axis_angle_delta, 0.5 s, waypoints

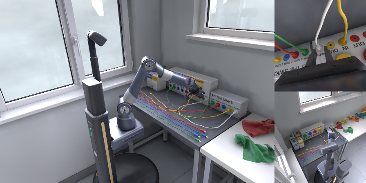R 614 -264 82, 68 1 -73, 0 100 1, 28. Base. Camera -577 -1112 812, 51 75 -42, 81 -59 -6

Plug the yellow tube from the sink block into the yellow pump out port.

position: -7.5 17.9 0.0; rotation: -0.01 0.00 1.00 34.9
base: 0.0 0.0 0.0
